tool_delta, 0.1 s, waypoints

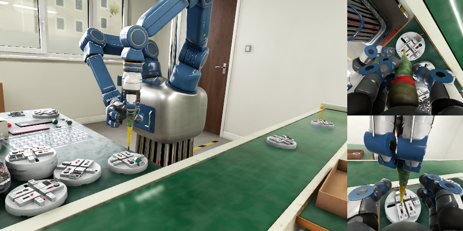R -143 218 787, 44 12 -89, -89 -6 -45, 48, tips 0 -36 116, 15 34 118, -15 34 118. L -125 170 758, 0 100 0, 14 0 -99, 17, tips 0 23 114, 17 -19 116, -18 -15 115. Camera 360, 2 24 97, 100 -8 0

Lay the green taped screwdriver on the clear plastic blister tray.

R503500522500500500501t500500500i500500500m500500500 L500500499500500500485t500494497i488509494m513504497
